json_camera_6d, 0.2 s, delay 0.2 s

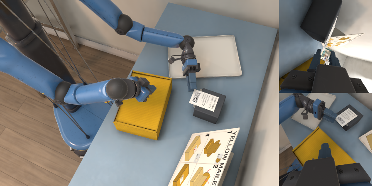R 52 -16 1049, 58 -1 82, 61 67 -42, 0. L 242 -24 1166, 7 96 -26, 7 -26 -96, 29. Base. Camera 1123, -10 -47 -88
{"right": {"position": [0.052, -0.016, 1.049], "rotation": [0.544, -0.741, -0.393, 0.610, 0.671, -0.421], "gripper": 0.000}, "left": {"position": [0.242, -0.024, 1.166], "rotation": [0.995, -0.049, 0.083, 0.068, -0.260, -0.963], "gripper": 0.029}, "base": [0.000, 0.000, 0.000]}

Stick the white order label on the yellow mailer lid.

{"right": {"position": [0.052, -0.017, 1.049], "rotation": [0.543, -0.741, -0.395, 0.609, 0.672, -0.421], "gripper": 0.000}, "left": {"position": [0.243, -0.005, 1.159], "rotation": [0.996, -0.051, 0.078, 0.061, -0.264, -0.962], "gripper": 0.000}, "base": [0.000, 0.000, 0.000]}
